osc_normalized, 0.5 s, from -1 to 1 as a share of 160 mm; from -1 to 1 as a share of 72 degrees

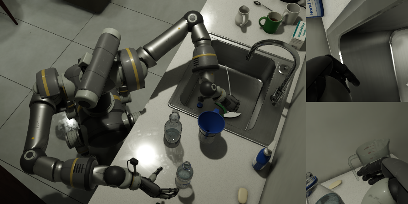R 749 163 1081, -23 85 -47, 96 26 0, 81, tips 13 -11 103, 18 89 104, 3 90 105, -10 90 102, -24 88 86. L 462 602 934, -32 68 -65, -95 -26 20, 24, tips 13 -14 104, 13 -65 105, 5 -37 62, -8 -34 56, -18 -33 50. Camera 1069 -4 2229, -49 16 -86, 32 95 0

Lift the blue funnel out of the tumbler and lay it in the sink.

[0.000, 0.000, 0.000, 0.000, 0.000, 0.000, -1.00, 0.000, 0.000, 0.000, 0.000, 0.000, 0.000, 0.000, 0.000, 0.000, 0.000, 0.000, 0.000, 0.000, 0.000, 0.000, 0.227, -0.082, 0.196, -0.034, -0.389, -0.051, 0.40, 0.000, 0.000, 0.000, 0.000, 0.000, 0.000, 0.000, 0.000, 0.000, 0.000, 0.000, 0.000, 0.000, 0.000, 0.000]
